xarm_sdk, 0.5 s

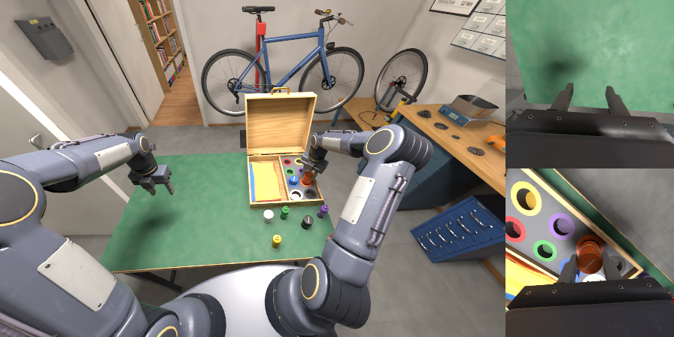R 515 -399 950, 0 0 -100, -80 -60 0, 41. L 467 239 1073, 0 1 -100, -15 -99 -1, 58. Base. Head -12 48. Camera 51 -17 1597, 65 -14 -74, -21 -98 0
right.set_servo_cartesian([515.0, -398.6, 950.2, -179.8, -0.2, -53.3])
right.set_gripper_position(319)
left.set_servo_cartesian([467.3, 239.1, 1073.1, -179.6, 0.0, -8.4])
left.set_gripper_position(446)
base.move(0.0, 0.0, 0.0)
head.move(-11.9, 48.0)

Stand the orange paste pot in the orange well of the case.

right.set_servo_cartesian([514.2, -398.9, 926.0, -179.9, -0.2, -53.4])
right.set_gripper_position(302)
left.set_servo_cartesian([467.3, 239.3, 1073.0, -179.7, 0.0, -8.4])
base.move(0.0, 0.1, 0.0)
